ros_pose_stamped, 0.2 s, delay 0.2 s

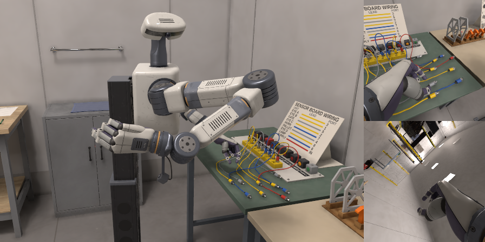R -99 -524 453, -76 60 25, -60 -79 8, 12, tips 15 28 125, 15 66 125, 6 44 74, -10 40 66, -22 39 59. L 394 38 102, 12 -54 -83, -98 -20 -1, 10, tips 15 -29 124, 15 -64 125, 6 -44 74, -10 -40 66, -21 -39 60. Base. Camera 58 -1311 710, 6 96 -29, 100 -7 0
right_pose: {position: {x: -0.0992, y: -0.5244, z: 0.4530}, orientation: {x: -0.569, y: 0.224, z: 0.757, w: 0.230}}
right_gripper: {position: 0.0121}
right_thumb: {thumb_x: 0.0151, thumb_y: 0.0277, thumb_z: 0.1246}
right_index: {index_x: 0.0152, index_y: 0.0659, index_z: 0.1253}
right_middle: {middle_x: 0.0065, middle_y: 0.0438, middle_z: 0.0738}
right_ring: {ring_x: -0.0100, ring_y: 0.0405, ring_z: 0.0662}
right_little: {little_x: -0.0216, little_y: 0.0388, little_z: 0.0591}
left_pose: {position: {x: 0.3937, y: 0.0381, z: 0.1019}, orientation: {x: 0.740, y: -0.608, z: 0.225, w: 0.179}}
left_gripper: {position: 0.0101}
left_thumb: {thumb_x: 0.0153, thumb_y: -0.0289, thumb_z: 0.1238}
left_index: {index_x: 0.0155, index_y: -0.0644, index_z: 0.1254}
left_middle: {middle_x: 0.0062, middle_y: -0.0436, middle_z: 0.0742}
left_ring: {ring_x: -0.0100, ring_y: -0.0399, ring_z: 0.0661}
left_little: {little_x: -0.0214, little_y: -0.0391, little_z: 0.0598}
base: {forward: 0.0000, left: 0.0000, turn_left: 0.000}

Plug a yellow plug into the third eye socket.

right_pose: {position: {x: -0.0991, y: -0.5246, z: 0.4528}, orientation: {x: -0.569, y: 0.224, z: 0.757, w: 0.229}}
right_gripper: {position: 0.0124}
right_thumb: {thumb_x: 0.0150, thumb_y: 0.0281, thumb_z: 0.1247}
right_index: {index_x: 0.0152, index_y: 0.0658, index_z: 0.1253}
right_middle: {middle_x: 0.0064, middle_y: 0.0439, middle_z: 0.0740}
right_ring: {ring_x: -0.0100, ring_y: 0.0405, ring_z: 0.0658}
right_little: {little_x: -0.0213, little_y: 0.0390, little_z: 0.0592}
left_pose: {position: {x: 0.3682, y: 0.0447, z: 0.0517}, orientation: {x: 0.739, y: -0.590, z: 0.253, w: 0.204}}
left_gripper: {position: 0.0113}
left_thumb: {thumb_x: 0.0153, thumb_y: -0.0285, thumb_z: 0.1238}
left_index: {index_x: 0.0152, index_y: -0.0650, index_z: 0.1251}
left_middle: {middle_x: 0.0062, middle_y: -0.0435, middle_z: 0.0743}
left_ring: {ring_x: -0.0100, ring_y: -0.0400, ring_z: 0.0663}
left_little: {little_x: -0.0212, little_y: -0.0391, little_z: 0.0599}
base: {forward: -0.0001, left: 0.0001, turn_left: 0.000}
